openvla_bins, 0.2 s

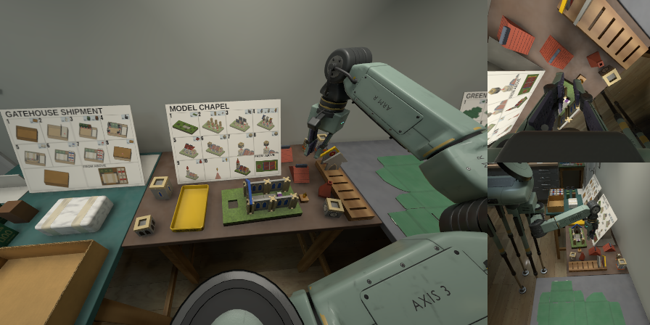R 231 -37 532, -1 74 68, 65 52 -55, 16. Base. Head -5 43. Camera 1345, 0 -73 -68

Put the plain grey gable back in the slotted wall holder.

153 121 138 129 150 148 35 128 128 128 128 128
